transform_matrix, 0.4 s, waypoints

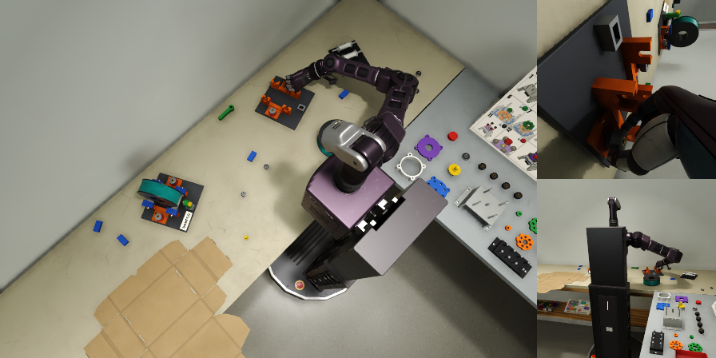R 505 -293 36, 70 4 -71, -6 100 0, 13, tips 12 22 104, 13 57 105, 6 36 62, -9 34 55, -18 33 50. Base. Camera -4 305 1305, 21 -20 -96, -70 -71 -1
matrix: -0.708 -0.061 0.704 0.505 -0.044 0.998 0.042 -0.293 -0.705 -0.001 -0.709 0.036; gripper: 0.013; thumb: 0.012 0.022 0.104; index: 0.013 0.057 0.105; middle: 0.006 0.036 0.062; ring: -0.009 0.034 0.055; little: -0.018 0.033 0.050
base: 0.000 0.000 0.000

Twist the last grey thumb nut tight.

matrix: -0.708 -0.061 0.704 0.506 -0.044 0.998 0.043 -0.294 -0.705 -0.001 -0.709 0.036; gripper: 0.000; thumb: 0.015 0.048 0.095; index: 0.017 0.032 0.095; middle: 0.006 0.036 0.059; ring: -0.009 0.034 0.052; little: -0.018 0.033 0.048
